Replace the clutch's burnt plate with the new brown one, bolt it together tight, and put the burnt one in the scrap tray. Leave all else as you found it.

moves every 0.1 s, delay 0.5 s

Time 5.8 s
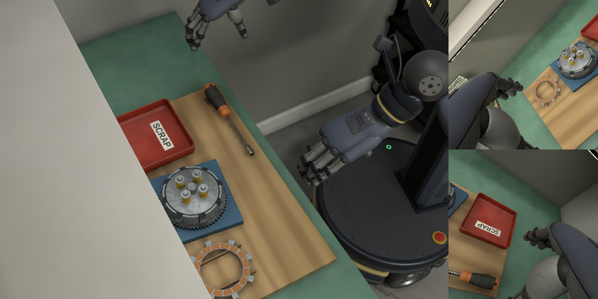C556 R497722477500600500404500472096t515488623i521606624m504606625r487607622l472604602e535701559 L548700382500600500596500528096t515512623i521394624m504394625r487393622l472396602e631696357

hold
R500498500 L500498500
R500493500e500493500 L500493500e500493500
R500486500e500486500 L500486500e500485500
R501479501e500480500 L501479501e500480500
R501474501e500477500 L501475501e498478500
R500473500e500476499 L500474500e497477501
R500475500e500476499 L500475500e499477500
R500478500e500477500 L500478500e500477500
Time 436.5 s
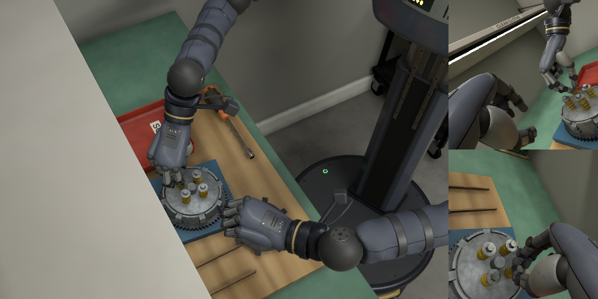C556 R476752406501600501456501410006t514535624i523555625m506558626r490541561l479540555e504714505 L504735371444579526572561467013t515473624i515434625m507457574r490460566l479461560e622706367

R501501500501538501500
R501501500500522500500t503513496r500501498l500500499
hold
hold
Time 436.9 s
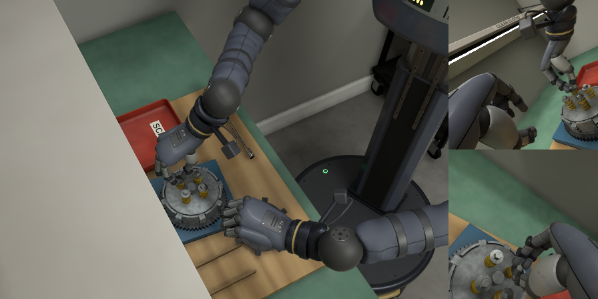C556 R476752406501600499403500476005t514536624i524555625m506558625r490542559l478541553e517725491 L504735371444579526572561467013t515473624i515434625m507457574r490460566l479461560e622706367

hold
Rt502511496i498495498m500492496l500500499
R501501500t501505499i499498500m500497499
Rt500499500i500501500m500501500l500500501
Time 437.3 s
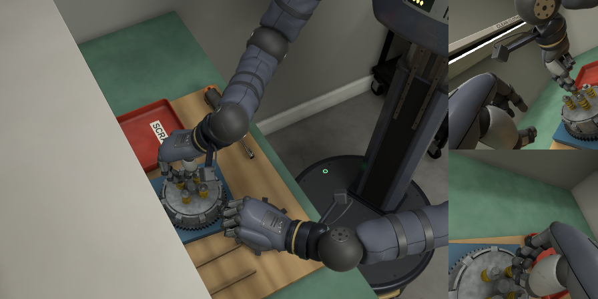C556 R476752406500600500403500522005t514536624i524554625m506558626r490543557l478541552e524726475 L504735371444579526572561467013t515473624i515434625m507457574r490460566l479461560e622706367

Rt500498500i500502500m500502500l500500501
R500501500t500497500i500503500m500503500
Rt500496500i500504500m500504500
Rt500497500i500504500m500504500
Ri501504500
Ri501503500
R500499500500491500500i500502500r500500501
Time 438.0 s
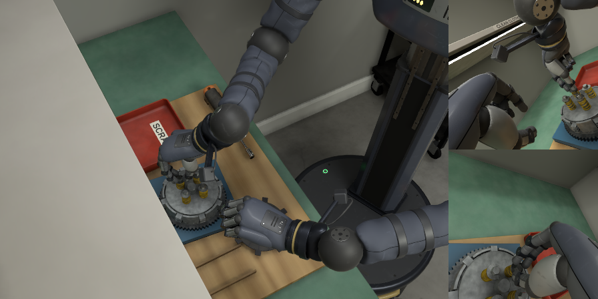C556 R476752406500600500403500523008t514535624i524556625m506559626r490543556l478541552e525726475 L504735371444579526572561467013t515473624i515434625m507457574r490460566l479461560e622706367

R500498500500479500500i499502500r500500503l501499503
R500498501500463500500t501499500m500499499r500500504e483500537
R499498501500449500500r500498506l501498505
R500499501500441500500r500499504
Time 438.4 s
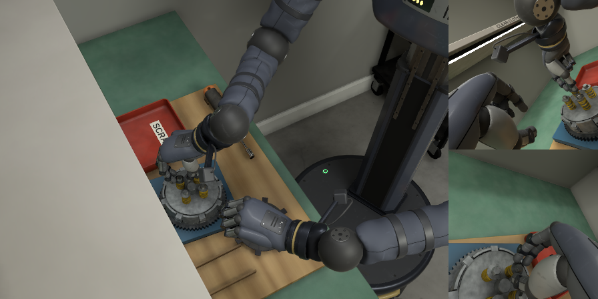C556 R476752406500600500403500523015t514532624i525560625m506564626r490543556l478541552e525726475 L504735371444579526572561467013t515473624i515434625m507457574r490460566l479461560e622706367

R501500500499439500500l500499504
R501499500499440499500r500500502l500500502
R500499500499443499500
R499499500499446499500
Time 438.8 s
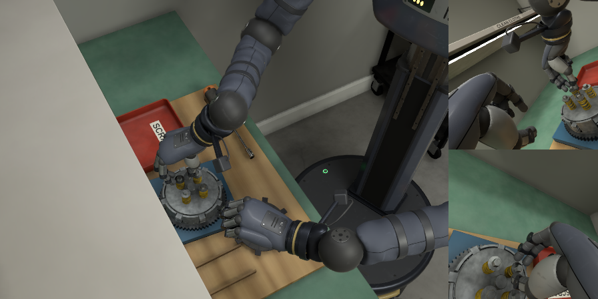C556 R476752406500600501401500484017t515531624i524562625m506563625r490543560l478540555e521726483 L504735371444579526571562467013t515473624i515434625m507457574r490460566l479461560e622706367

R499499500499448499500r500499501l501500501
R499499499499448499500
R499499499499448499500r500499501
R500499499499447499500
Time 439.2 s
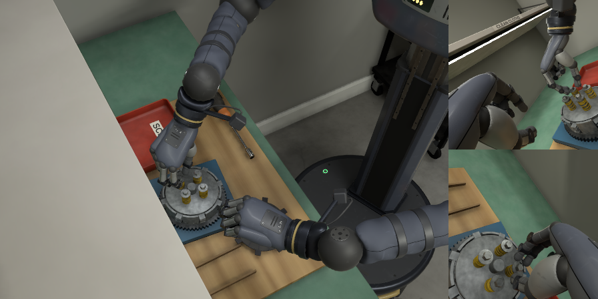C556 R477752406500600502449501414017t515531624i524562625m506563625r490541564l478539559e509719502 L504735371444579526571561467013t515473624i515434625m507457574r490460566l479461560e622706367

R500499499499444500500
R500499499499442500500t500502501i500498501m500498501
R501500499500451500500t500504501i500497501m500497501
R501501499500466500500t500504500i500495500m500496500
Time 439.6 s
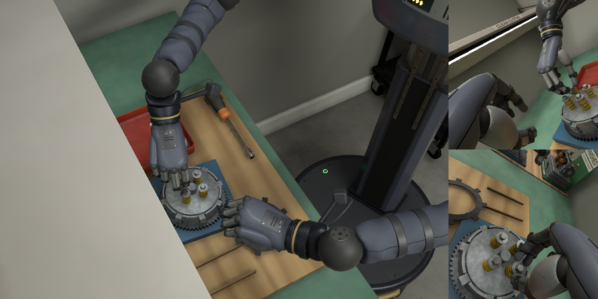C556 R476752406500600501523501403017t515531624i524562625m506563625r490541565l479539560e499708503 L504735371444579526572561467013t515473624i515434625m507457574r490460566l479461560e622706367

R500502501501491500500t500504500
R500501501501515500500t500506498i499497499m500498499l500500499
R500502501500538500500t500511496i499496498m500496498r500500498l500500498
R500502501500553500500t502516494i499493497m500494497r500500497l500500497e503519556
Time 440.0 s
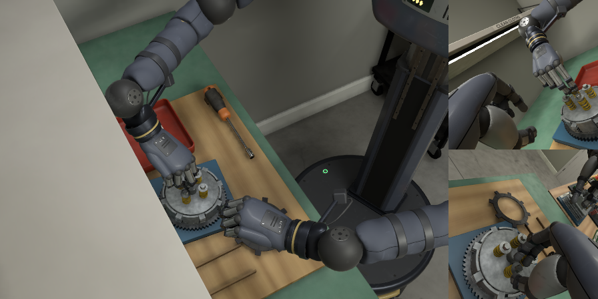C556 R476752406500600499586500449015t515531625i524562626m506562625r490540566l479539560e495701484 L504735371444579526572561467013t515473624i515434625m507457574r490460566l479461560e622706367

R501501501500559500500i499494498l501500497
R502501500500559500500t503513496r500500497e516524546
R501501500500556500500r500500497l501501497e523528533
R501501500499553500500
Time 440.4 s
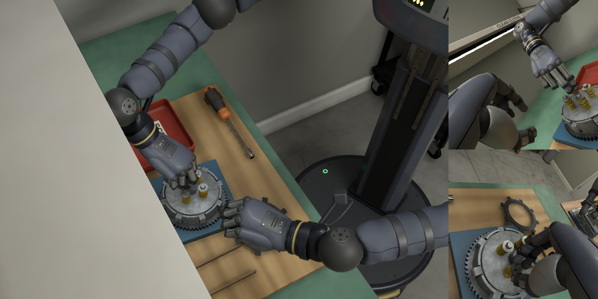C556 R476752406500600500587500451008t515534625i523557625m506558625r490540566l479539559e495699478 L504735371444579526572561467013t515473624i515434625m507457574r490460566l479461560e622706367

R501501500500553500500m499493497r499500497l500500498
R501501500500554500500l500500498e526525497
R501501499500556501500r500501497l500500498
R501501499500559501500
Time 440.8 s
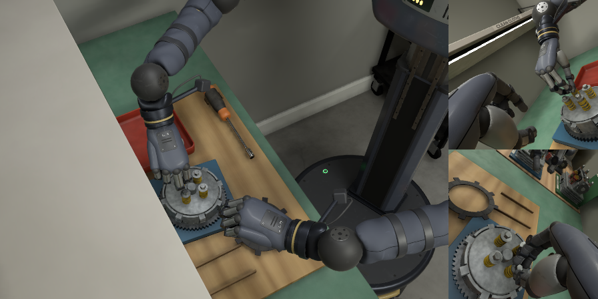C556 R476752406500600501523501403005t513537623i523555624m506559625r491540562l479539556e498707499 L504735371444579526572561467013t515473624i515434625m507457574r490460566l479461560e622706367

R500501499500561500500
R500501500500562500500t503511496r499501499l500501499
R500501500501558500500t502508498i499497499m500495498
R500501500501546501500t500502500i500499500m500499500r500499500l500500501
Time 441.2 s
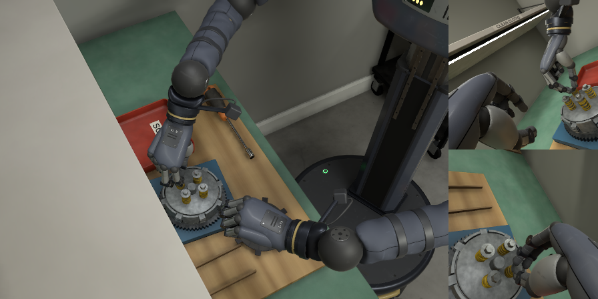C556 R476752406501600500448501414005t513537623i523556625m506559625r490540559l479540553e507717504 L504735371444579526572561467013t515473624i515434625m507457574r490460566l479461560e622706367

R500500500501528501500t500499500i500501500m500501500r501499501l500499501
R500499500500502500500t500498500i500503500m500503500
R500498501500478500500t501497500i500504500m500504500e489500522
R499498501500458500500m500503500
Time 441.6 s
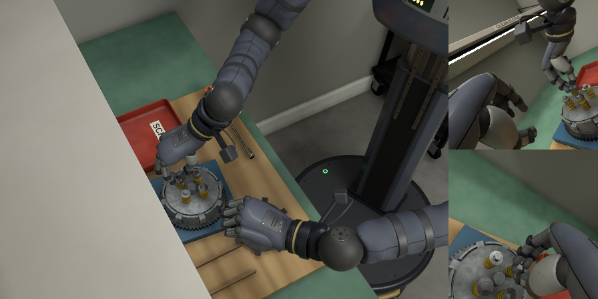C556 R476752406501600499401500485005t514538623i523556625m505559625r490541557l479540552e521727488 L504735371444579526572561467013t515473624i515434625m507457574r490460566l479461560e622706367

R499499501500445500500t501497500i500503500m500501500r500500502l501500502
R500500501500440500500t501497500r499500504l501499504
R500499500499439500500i500502501m501500500r499499504
R500499500499441499500r499501504
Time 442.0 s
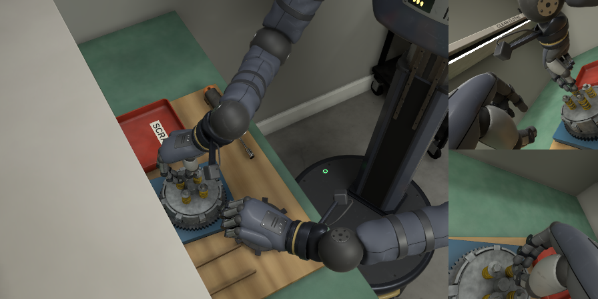C556 R477752406500600500400500509008t513536624i523558625m505561625r491540558l478540553e526727476 L504735370444579526572562467013t515473624i515434625m507457574r490460566l479461560e622706367

R500499500499444499500r500501503l500500502
R499498500499446500500t501499501r500501503
R499498500499447500500r500500502l500500502
R499499499499447499500
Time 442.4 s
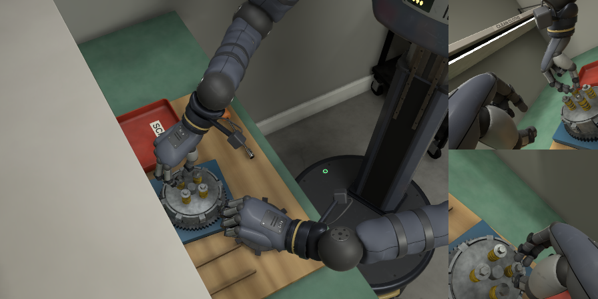C556 R476752406500600501423501436015t514532624i523561625m505563625r490540561l479539555e517725495 L504735371444579526571561467013t515473624i515434625m507457574r490460566l479461560e622706367

R500499499499447499500r500499501l500500501
R500499499499445499500
R500499499500442499500r500500501
R501500499500446499500t500506500i500494500m500495500
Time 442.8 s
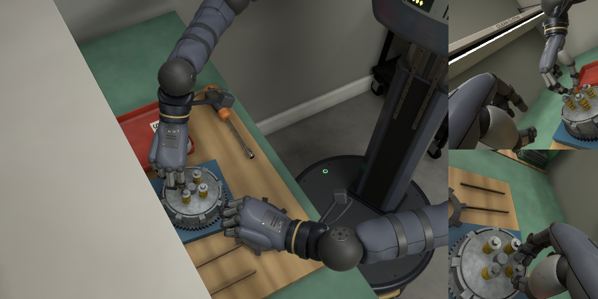C556 R476752406499600501494501400017t515531624i524562626m506563625r490541565l479539558e504714504 L504735371444579526572561467013t515473624i515434625m507457574r490460566l479461560e622706367

R501501499499457500500m500495500
R500502500500477500500t500506500m500495500
R500501500500503500500t500504498i500498499m500500499
R500502501501528501500t500509496i499497498m500498498r500500498l500501499
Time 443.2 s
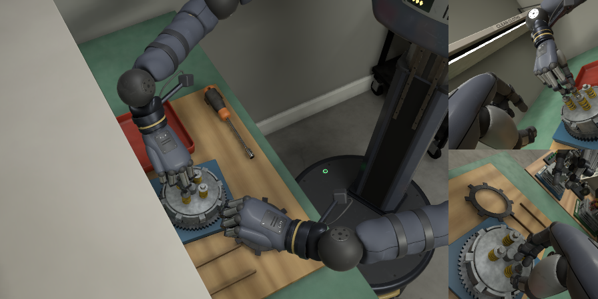C556 R476752406500600500567500426017t515531625i524562626m506562625r490540566l478539559e497706492 L504735371444579526572561467013t515473624i515434625m507457574r490460566l479461560e622706367

R500502501501547501500t500514495i499495498m499496497r500500497l501500497
R500501501500556500500t502514495m499494497r500500497l501501497e505520557
R501501500499556500500t502514496r500500497
R500501500499554501500i499496498r500500497l501501498e514518542
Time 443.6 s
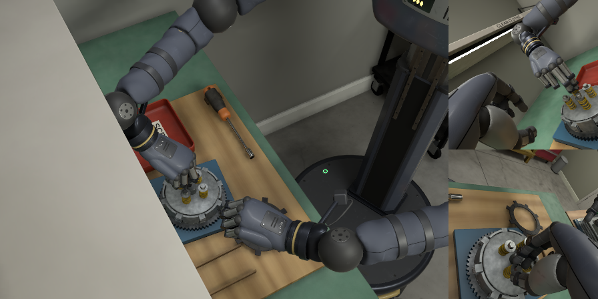C556 R476752406501600500594499466009t516534625i524557626m506558626r490540566l478539559e495698475 L504735371444579526572561467013t515473624i515434625m507457574r490460566l479461560e622706367

R500501500500553500500r500500497l500500498
R500501499500553500500i499495498m500493497r500500497l500500498
R500501499500553501500e521521508
R500501499499554501500r500501497l500501498
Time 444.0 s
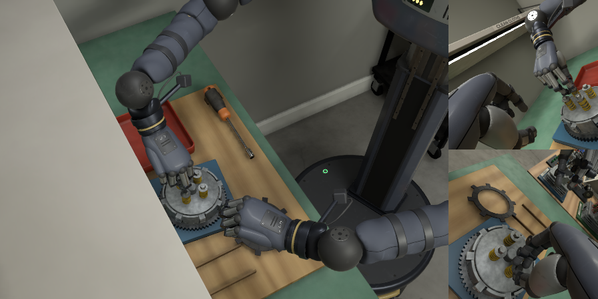C556 R476752406500600501552501415006t514537624i523555625m506559625r490540563l479539556e496705491 L504735371444579526571561467013t515473624i515434625m507457574r490460566l479461560e622706367

R500501500499557501500
R500501500500560500500
R499501500500562500500r499501498l500501499
R499501500501562500500
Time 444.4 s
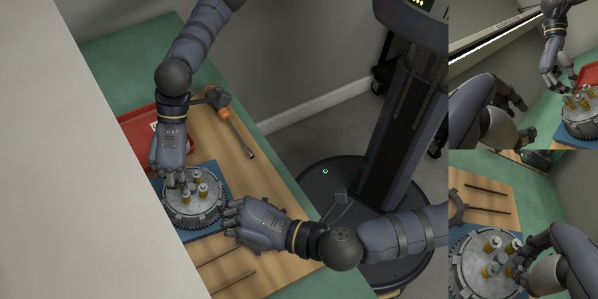C556 R476752406501600501479501402006t514537624i523556624m506559625r490540560l479540554e502712504 L504735371444579526572561467013t515473624i515434625m507457574r490460566l479461560e622706367

R500501500501555501500
R500501500501542501500r500502499l500500499
R500501501500527501500
hold
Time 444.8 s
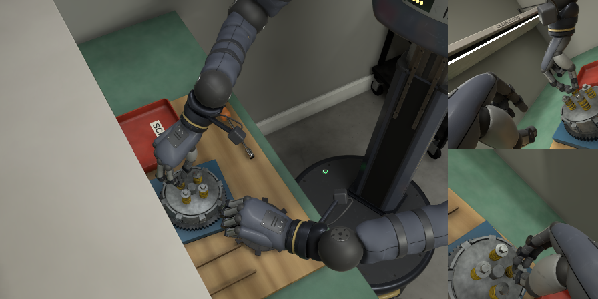C556 R476752406501600500414501449006t514537624i524556625m506560625r490541557l478541552e514723497 L504735371444579526572561467013t515473624i515434625m507457574r490460566l479461560e622706367

R500501501500504500500
hold
hold
R500500501t501506498i499497499m500496498
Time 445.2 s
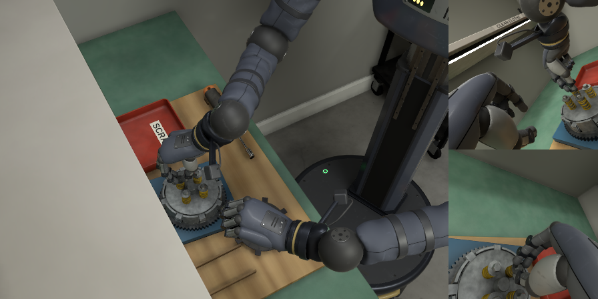C556 R476752406500600500401500517006t514537624i524556625m506560625r490543556l478542551e524727477 L504735371444579526572561467013t515473624i515434625m507457574r490460566l479461560e622706367

R500499501500498500500t500501500i500500501m500499500
R500498501500488500500t500498500i500502500m500502500
R500498501500476500500t500497500i500503500m500503500e488501525
R499498501500460500500t500497500i500504500m500504500
R499499501500447500500t500497500i500503500m500501500r500499501l500500501
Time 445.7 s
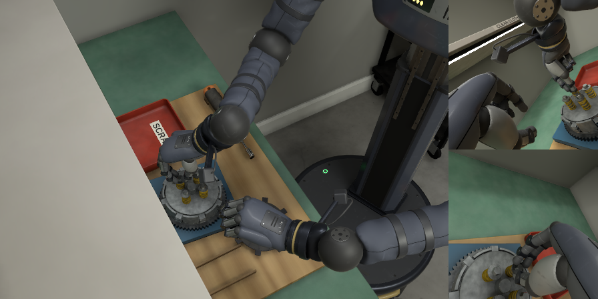C556 R476752406500600500403500523006t514537624i524556625m506560625r490543556l478542551e526726474 L504735371444579526572561467013t515473624i515434625m507457574r490460566l479461560e622706367

R500499500499440500500t501497500i500503500r500498504l500499504
R500499500499439500500r500499503l501497504
R500499500499441499500i500502500r500498506l501499504
R500499500499444499500r500499504
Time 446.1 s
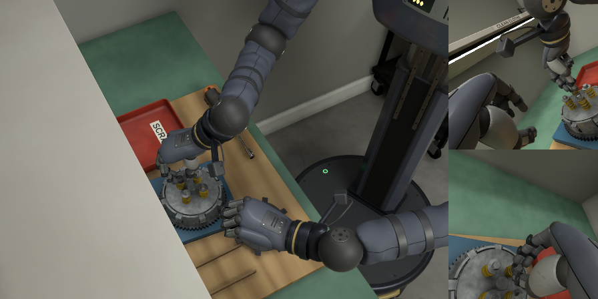C556 R477752406500600500400500499010t514535624i524558625m506562626r490543556l478542551e523727479 L504735371444579526571562467013t515473624i515434625m507457574r490460566l479461560e622706367

R499498499499446499500r500500504l500500502
R499499499499448500500r500500502l500500502
R499499499499449500500r500500502
R499499500499448499500r500500502l501500502
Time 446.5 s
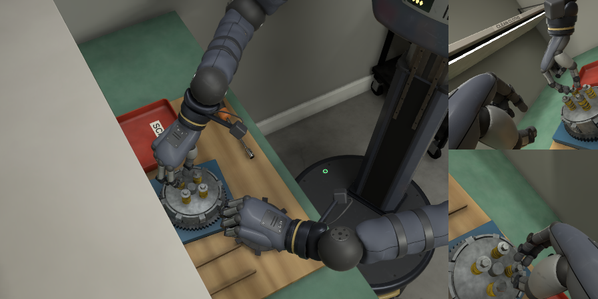C556 R477752406500600501436501423016t515532624i524562625m506563626r490542559l478539554e513722499 L504735371444579526571561467013t515473624i515434625m507457574r490460566l479461560e622706367

R499498499499447499500r500500502
R500499499499443499500
R501500499500443500500t500504500i500496500m500495500r500499501l500500501
R501501499500453500500
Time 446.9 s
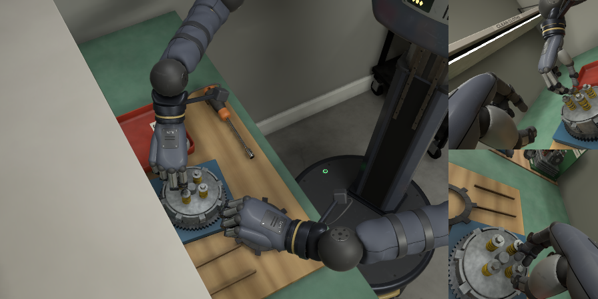C556 R477752406499600501508501400016t515531624i524563625m506563626r490541564l478540557e501711504 L504735371444579526572561467013t515473624i515434625m507457574r490460566l479461560e622706367

R501501499500470500500i500496500m500495499
R500501500500496500500t500499500m500499499
R500501501500520500500t500504499m500498499r500500499
R500502502500542501500t500510497i499497499m500497499r500500497l500500498
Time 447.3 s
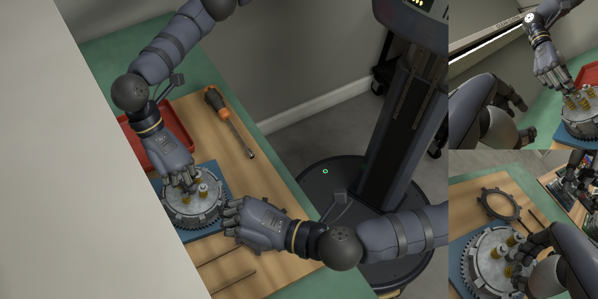C556 R476752406500600500577500436016t515532624i524563625m506562625r490541566l479540559e495704489 L504735371444579526572561467013t515473624i515434625m507457574r490460566l479461560e622706367

R500502501501555501500t501514495i499495498m500494497l501500497e504519557
R501501501500559500500i499496498r500500497
R502501500499558500500t502510497m500493497r500500497l501501498e521527541
R502501500499557500500t502511497r500500497l500500498e537541523
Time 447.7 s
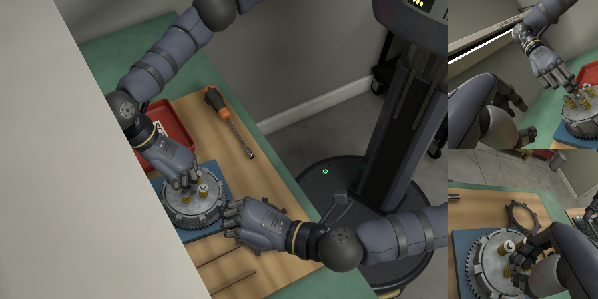C556 R476752406500600500592500460010t516533624i524558625m506557625r490540566l478539559e495698475 L504735370444579526572562467013t515473624i515434625m507457574r490460566l479461560e622706367

R501501500500557500500i499497499m499492497r500500497l500500498e539539510
R501501500500557500500
R501501500500558500500r500501497l500501498
R501501500500560500500e538527474
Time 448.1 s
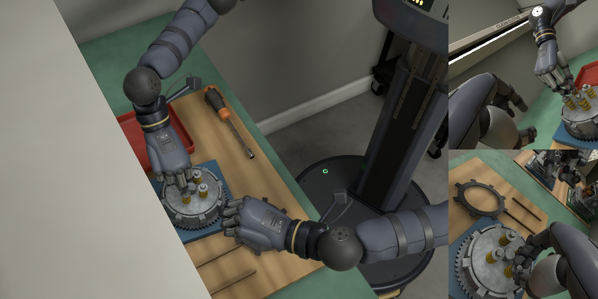C556 R476753406499600501538501408005t514537623i523556624m506559625r490540563l479540557e496705496 L504735371444579526572561467013t515473624i515434625m507457574r490460566l479461560e622706367

R500501500500561500500
R501501500501562500500t505511497i500496499r500501498l500501498
R501501499501562500500t506509497e522504449
R501501499501552501500t503504499i500498500m500497499r500501500l500500499e510496456
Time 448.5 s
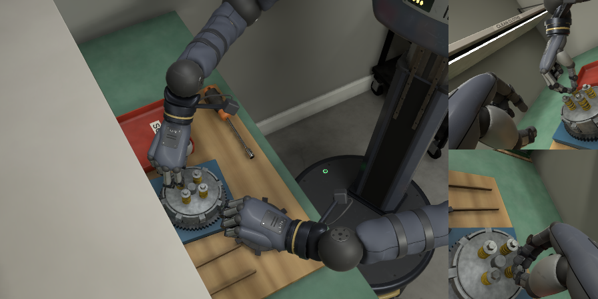C556 R476752406500600500458500409005t513537623i523556624m506559626r490540560l479540554e510720502 L504735371444579526572561467013t515473624i515434625m507457574r490460566l479461560e622706367

R501501499501539501500t501499500i499500500m500501500r500499501l500499501
R501500499501515500500t501497500i499502500m500502500
R500498500501490500500t502496501i500504500m500504500
R500498500501467500500i500503500e485502532
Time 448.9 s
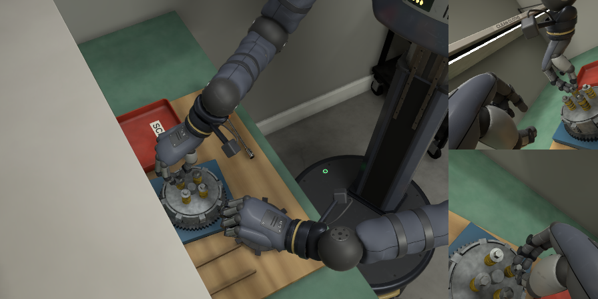C556 R476752406501600499403501474004t511539623i524557624m506558626r490541557l478541552e526729488 L504735371444579526572561467013t515473624i515434625m507457574r490460566l479461560e622706367

R499499501500450500500t500498500
R500500501500441500500t502498500i500501500m500501499r500500503l501499502
R500499501499439500500t503497501i500502501m500501500r500499504l501498503
R500499500499440500500l501499505
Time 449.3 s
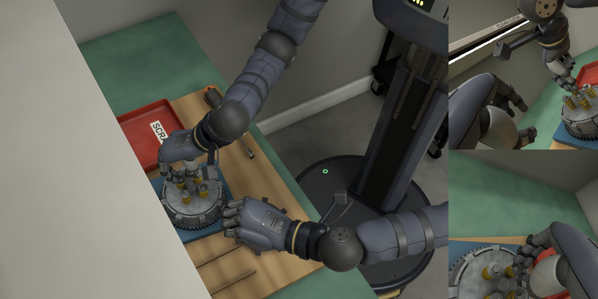C556 R477752406500600500401500514007t511537623i523558625m506560626r490540558l478541552e529728475 L504735371444579526572561467013t515473624i515434625m507457574r490460566l479461560e622706367

R500499500499441500500r499501504
R499499500499442499500t501499500i500501500r499501504l500500503
R499499500499444499500
R499498500499445499500r500500502l500500502
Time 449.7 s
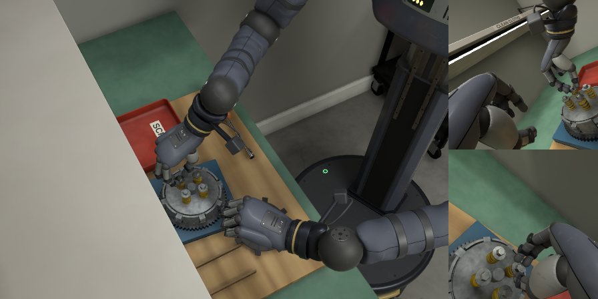C556 R477752406500600501417501445013t512534623i523560625m506562625r491540559l478540554e521727491 L504735371444579526572561467013t515473624i515434625m507457574r490460566l479461560e622706367

R499499500499445499500
R499499499499444499500
R500499498499441500500
R501500499499443500500t500505500i500495500m501495500e489472446
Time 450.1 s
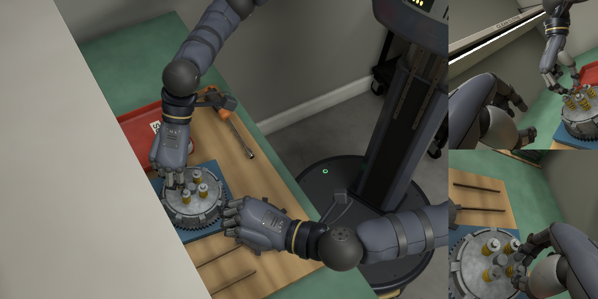C556 R477752406500600501487501401016t514531624i523562625m506563626r490540564l479539558e507717503 L504735371444579526572561467013t515473624i515434625m507457574r490460566l479461560e622706367

R501501499500455500500
R500501500500473500500i500495500
R501501501501498500500t500501500i500499500m500499500
R500501501501522500500t500506498i500498499m499497498r500500499l500500499
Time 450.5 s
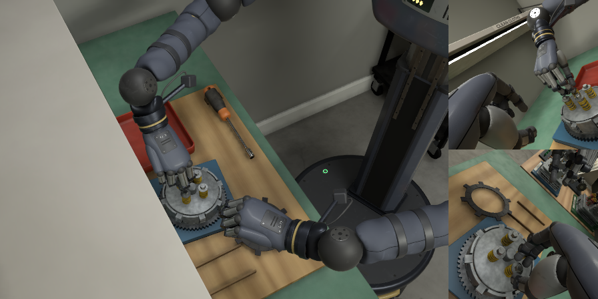C556 R476752406500600500563500422016t515531624i523563625m506561625r490540566l478539560e498707493 L504735371444579526572561467013t515473624i515434625m507457574r490460566l479461560e622706367

R500502501500543501500t501512496i499496498m499495497r500500497l501500497
R500502501500555501500t502515495i499494498m499493497
R501501501500558500500m500494497r500500497l501501497
R500501501500557500500m500493497r500500497l501501497e513519544
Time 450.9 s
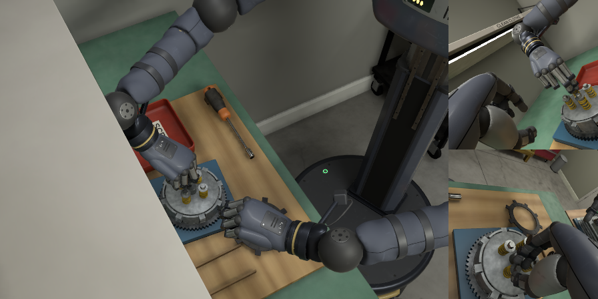C556 R476752406500600500594500466009t515533625i523558626m507557626r490540566l478539560e495698475 L504735370444579526572561467013t515473624i515434625m507457574r490460566l479461560e622706367

R500501500499555500500m500492496
R500502500499553500500t506511496m499491496r500500497l500500498
R501501500500553500500t508511497m499490496l500500498e521521509
R501501500500554500500i499496498r500501497l500500498
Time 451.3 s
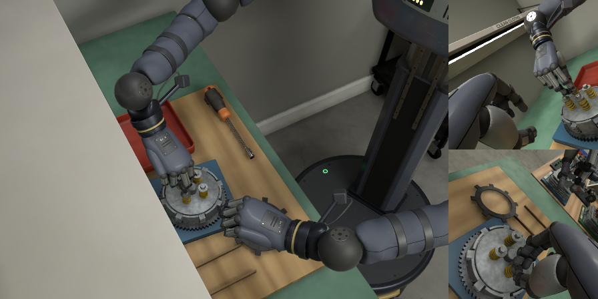C556 R476753406499600501556501417005t513536623i523555624m506558625r490540563l479539557e497705490 L504735371444579526572561467013t515473624i515434625m507457574r490460566l479461560e622706367

R501502500500557501500
R502502500500560501500t511510497i499495498r500501498l500501498
R502501500501562500500
R502501499501562500500
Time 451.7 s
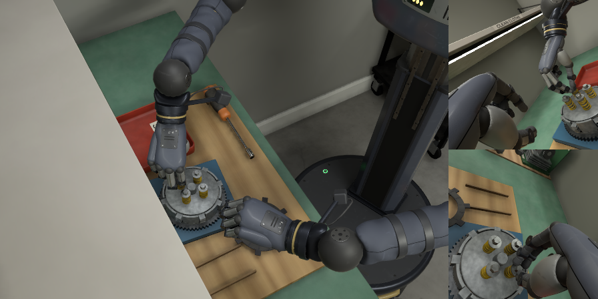C556 R476753406500600500481500402003t509538623i523555625m506558625r490540560l479540554e502712504 L504735371444579526572561467013t515473624i515434625m507457574r490460566l479461560e622706367

R502501498501556501500t511508498r500501499l500501499
R503501498501543501500
R503501498501528500500t508508498i499496499m500495497r499502499
R502501498500514500500
